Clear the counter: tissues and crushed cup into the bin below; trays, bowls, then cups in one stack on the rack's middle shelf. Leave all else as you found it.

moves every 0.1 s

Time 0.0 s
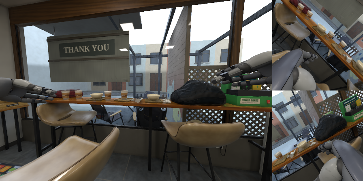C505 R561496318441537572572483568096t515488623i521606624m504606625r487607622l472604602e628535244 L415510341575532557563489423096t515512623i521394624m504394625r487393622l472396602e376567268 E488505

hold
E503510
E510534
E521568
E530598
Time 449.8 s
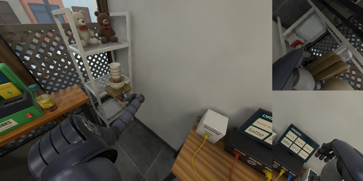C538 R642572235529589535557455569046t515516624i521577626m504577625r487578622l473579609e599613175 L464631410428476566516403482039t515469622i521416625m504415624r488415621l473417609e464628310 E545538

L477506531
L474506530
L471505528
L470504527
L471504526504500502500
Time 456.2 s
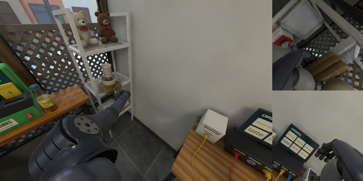C538 R642572235529589535557455569046t515516624i521577626m504577625r487578622l473579609e599613176 L436645440429474565519404482038t516471623i521418625m504418624r488418621l472420609e462610334 E545538

Lt500495499i500505500m500503500r500502500
L500497498t500501500i500499500m500499500r500499500l500499500
L501497498t500501500i500498500m500498500r500498500l500498500
Lt500501500i500498500m500498500r500497500
L501498498t500502500i500497500m500497500r500497500l500495500
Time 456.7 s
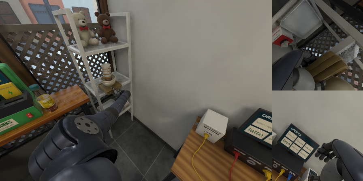C538 R642572235529589535557455569046t515516624i521577626m504577625r487578622l473579609e599613176 L436644440429473565519404481046t516475623i521414625m504414625r487415621l472418609e462610333 E545538

L502498497t500521501i500489500m500489500r500488500l500488498
Lt500524501i500486500m501485500l500489498
L503500498i500492500m500491501r500493501l500493498
L505500497t499508500i500502500m500500501r500501501
L510501495499500499500i500506500m500506500
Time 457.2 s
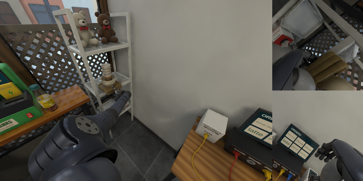C538 R642572235529589535557455569046t515516624i521577626m504577625r487578622l473579609e599613176 L438644439429472565520404480082t515499624i521403625m504401626r487404622l473406608e462612332 E545538

L515500494498500498500
L521499492497501498500m500503500
L523499491497502498500
L520496492498501498500
L516491494498501499500
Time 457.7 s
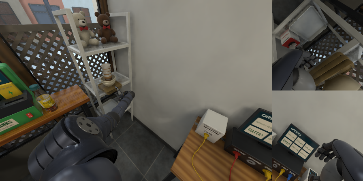C538 R642572235529589535557455569046t515516624i521577626m504577625r487578622l473579609e599613176 L448644435429478567516403484078t515499625i521407625m504406625r487406622l473407608e464616329 E545538

L509485497
L503482499
L500487500
L499495500
hold
